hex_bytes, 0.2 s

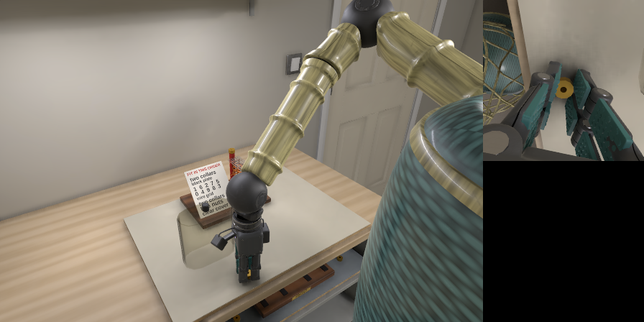R 3 614 553, 0 100 0, -21 0 98, 18. Base. Camera 648, -1 49 87, 100 2 0

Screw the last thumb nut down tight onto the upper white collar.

7FE8017F9800800800E15800800800
